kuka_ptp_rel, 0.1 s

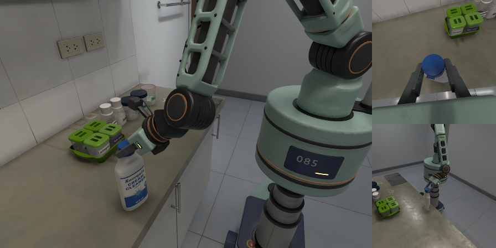R joints 50 44 17 112 74 -49 143, 436 -473 195, 1 -76 -64, -100 -1 0, 39. Torso joints 245. Camera 776 -162 537, -79 -33 -52, -39 92 0

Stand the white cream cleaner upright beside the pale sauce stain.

PTP_REL {A1 0.37, A2 -1.13, A3 0.02, A4 0.41, A5 0.56, A6 0.45, A7 -0.84}
GRIP(29.4)
